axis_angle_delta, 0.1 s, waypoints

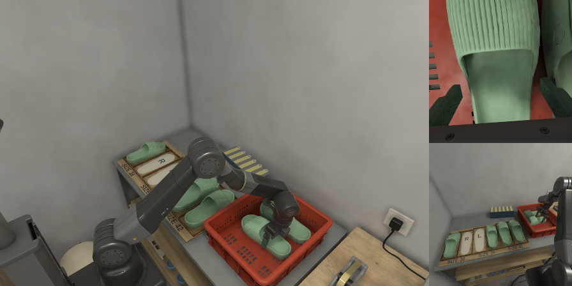R 606 -250 51, -1 17 -99, 100 0 0, 102. Base. Camera -20 -688 1034, 51 65 -56, 78 -63 -3

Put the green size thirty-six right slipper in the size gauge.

position: 0.0 0.0 -1.5; rotation: 1.00 -0.02 0.05 0.7
base: 0.0 0.0 0.0
